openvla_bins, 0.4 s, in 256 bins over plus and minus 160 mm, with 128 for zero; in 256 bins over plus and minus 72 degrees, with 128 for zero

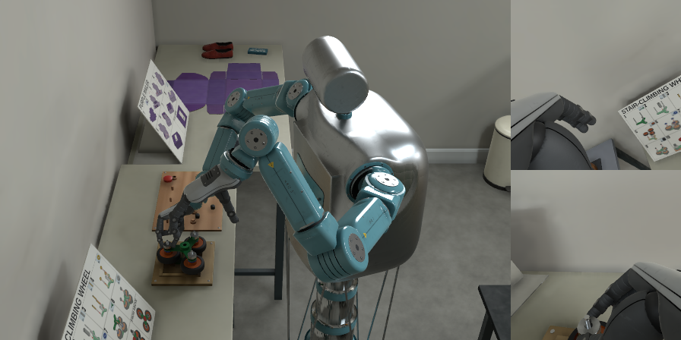R -267 223 2044, -7 97 -22, -99 -6 8, 9, tips 14 30 124, 16 64 126, 7 44 68. L -99 105 1317, 0 82 58, 96 -16 24, 96, tips 15 12 123, 21 -106 124, 4 -106 125. Base. Camera 1437, 0 -82 -58

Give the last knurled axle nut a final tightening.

128 127 128 128 129 129 0 130 139 118 131 118 117 128 128 125 128 128 128 128 128 128 255 128 128 128 128 128 128 128 128 128 128 128 128
